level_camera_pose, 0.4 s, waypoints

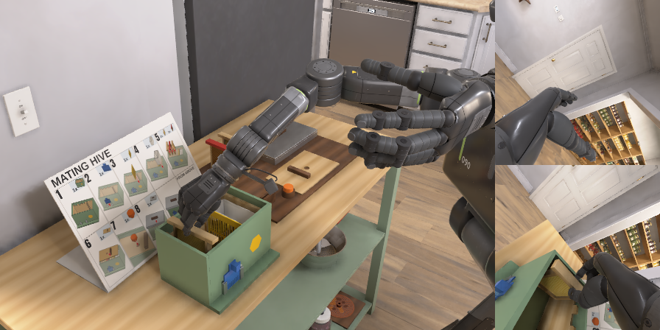R -127 717 879, -37 92 8, -60 -17 -78, 6, tips 16 32 124, 17 62 125, 7 45 63, -10 43 56, -22 41 51. L 128 221 494, -97 -15 20, 23 -16 96, 96, tips 15 12 123, 21 -106 124, 4 -106 125, -13 -107 122, -28 -104 102. Camera 889, 0 53 85, 100 0 0
R468679470463592508440483422006t500500500i500500500m500500500r500500500l500500500 L532555373403485520523484596096t500500500i500500500m500500500r500500500l500500500

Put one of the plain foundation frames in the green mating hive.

R468682470462592508440482422000t502516495i502485495l501499501
